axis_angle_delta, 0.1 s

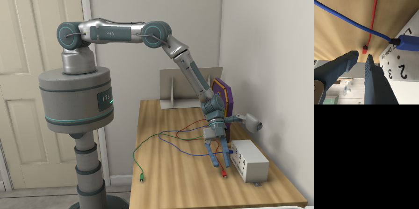R 748 -193 43, 28 -65 -71, 96 22 17, 23. Base. Camera 746 -1020 562, -28 90 -32, 96 29 -3

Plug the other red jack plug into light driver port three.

position: 0.1 0.1 -0.5; rotation: -0.13 -0.66 -0.74 0.5
base: 0.0 0.0 0.0
